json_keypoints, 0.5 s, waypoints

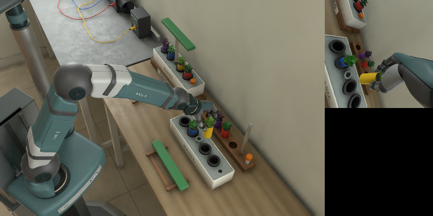R 390 501 199, 39 -3 -92, 10 100 1, 28, tips 15 24 124, 21 66 126, 4 68 125. Base. Camera 661 -203 1154, -37 54 -76, 82 57 0
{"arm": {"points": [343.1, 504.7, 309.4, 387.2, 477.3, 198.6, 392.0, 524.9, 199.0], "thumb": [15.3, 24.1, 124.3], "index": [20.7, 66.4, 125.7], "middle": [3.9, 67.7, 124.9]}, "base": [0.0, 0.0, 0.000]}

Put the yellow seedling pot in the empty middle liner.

{"arm": {"points": [356.6, 482.7, 269.2, 399.3, 460.0, 158.2, 404.2, 492.8, 158.3], "thumb": [16.1, 32.4, 122.6], "index": [20.4, 60.5, 124.3], "middle": [4.1, 65.8, 124.3]}}
